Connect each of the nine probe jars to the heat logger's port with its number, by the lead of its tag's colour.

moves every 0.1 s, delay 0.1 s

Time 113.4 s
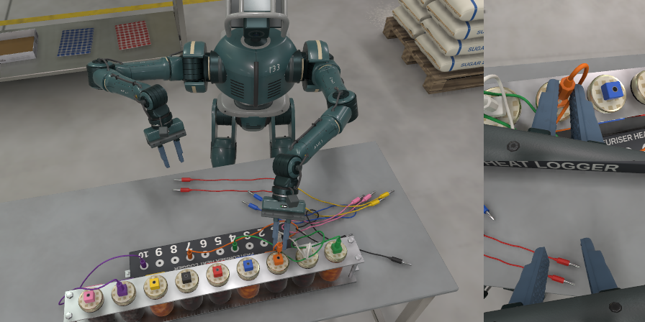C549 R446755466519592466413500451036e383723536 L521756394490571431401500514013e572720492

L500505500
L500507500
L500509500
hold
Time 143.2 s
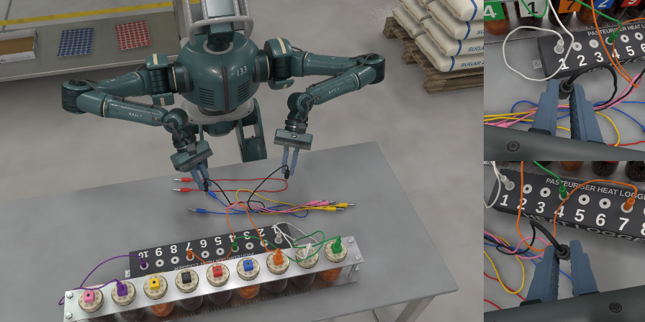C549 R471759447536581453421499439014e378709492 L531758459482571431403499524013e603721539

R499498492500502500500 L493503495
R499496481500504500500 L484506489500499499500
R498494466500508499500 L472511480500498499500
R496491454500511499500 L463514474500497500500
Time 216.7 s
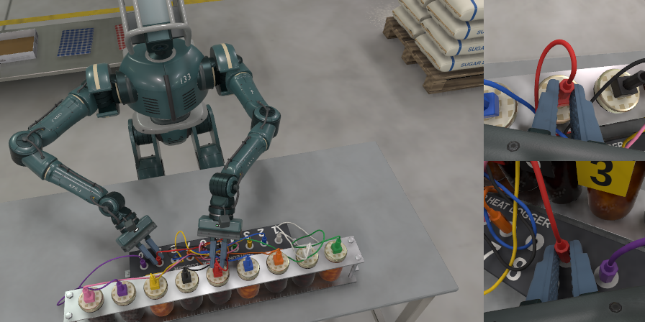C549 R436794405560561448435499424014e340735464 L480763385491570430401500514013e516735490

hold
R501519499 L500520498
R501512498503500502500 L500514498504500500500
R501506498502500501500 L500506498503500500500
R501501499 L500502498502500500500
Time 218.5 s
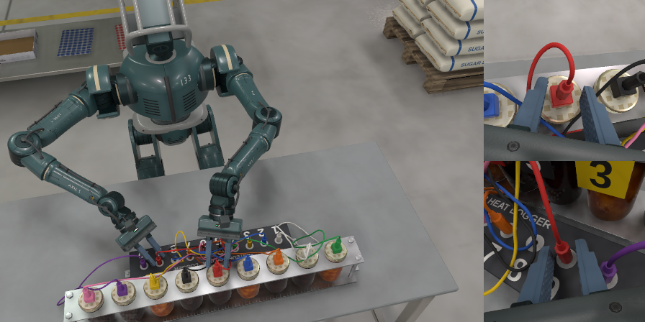C549 R435792405560561449436499423025e337733466 L480761385490571430401500514035e518732491

R482469516501500500500 L502473520
R478464521503502503500 L500474528501499500500
R476461525505504505500 L499479535502499500500
R476459529507505507500 L498490544504498500500
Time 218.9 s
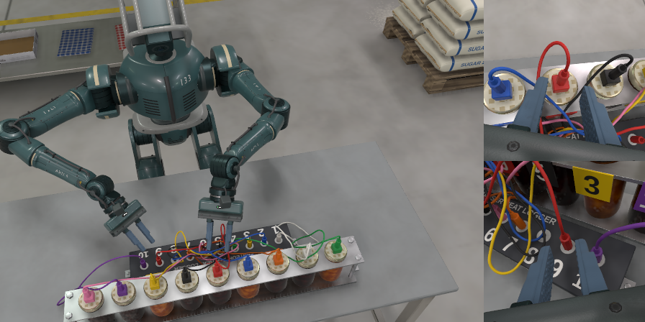C549 R428779412558563449434500425025e330726472 L480751394491571430401500513035e524728495

R475456530509506509500 L496498551505498500500
R475457530510506510500e489478519 L494502554505498500500e523493519
R477461528509506509500e493480516 L494503555505497499500
R483470522507505507500e496486511 L494504557506497499500
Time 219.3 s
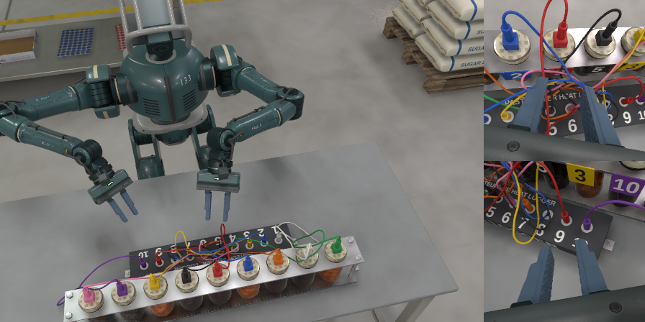C549 R417761425545576453428500430025e323717481 L479749415493575434401500510035e535725503

R489481514505503504500e499491506 L493504557506497500500
R495491506503502502500 L494505554505497500500
R498497502 L494504550505497500500
L495503537504498500500
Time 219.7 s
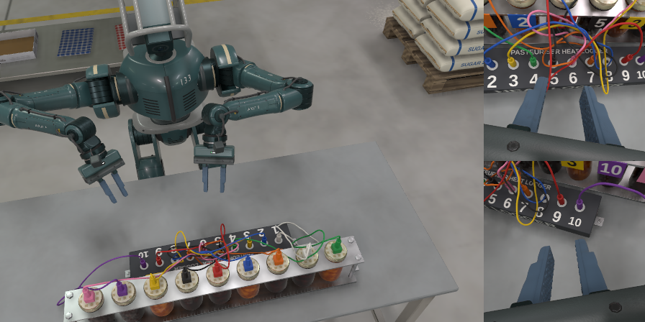C549 R411751431538582457424500434025e321713485 L476750440497579439400500506035e542722510

L497502525503499500500
L498502512
hold
hold
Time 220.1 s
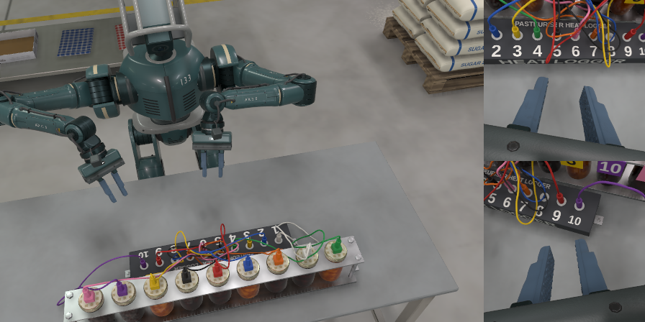C549 R411751432537582457424500435025e321713485 L475751452498582442400500503035e544721513

L500500500
hold
hold
hold
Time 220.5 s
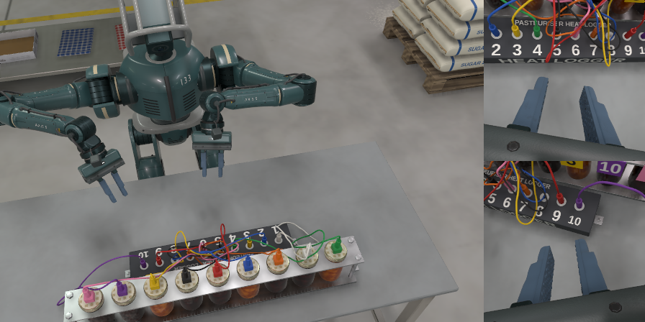C549 R411751432537582457424500435025e321713485 L475751452498582443400500504035e544721513

hold
hold
hold
hold
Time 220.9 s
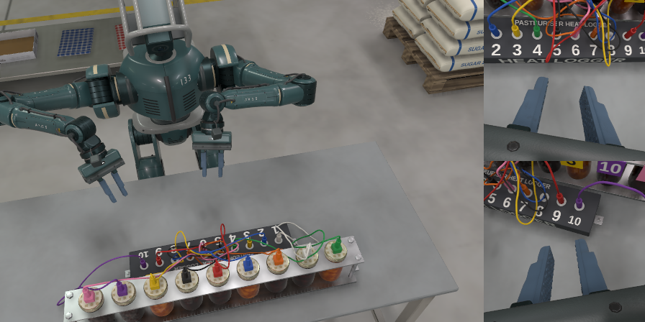C549 R411751432537582457424500435025e321713485 L475751452498582443400500504035e544721513

done
